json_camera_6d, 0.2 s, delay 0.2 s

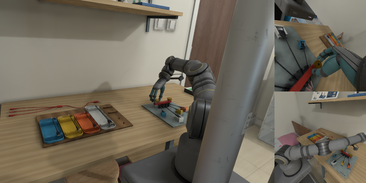R 103 44 968, -10 95 31, -72 14 -68, 33, tips 12 16 104, 20 62 105, 5 63 105. Base. Camera 409, 9 -94 -33
{"arm": {"position": [0.103, 0.044, 0.968], "rotation": [0.686, 0.292, -0.666, -0.720, 0.144, -0.679], "gripper": 0.033, "thumb": [0.012, 0.016, 0.104], "index": [0.020, 0.062, 0.105], "middle": [0.005, 0.063, 0.105]}, "base": [0.000, 0.000, 0.000]}

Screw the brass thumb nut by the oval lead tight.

{"arm": {"position": [0.102, 0.044, 0.970], "rotation": [0.686, 0.299, -0.664, -0.722, 0.167, -0.671], "gripper": 0.033, "thumb": [0.013, 0.016, 0.104], "index": [0.020, 0.062, 0.105], "middle": [0.005, 0.063, 0.105]}, "base": [0.000, 0.000, 0.000]}
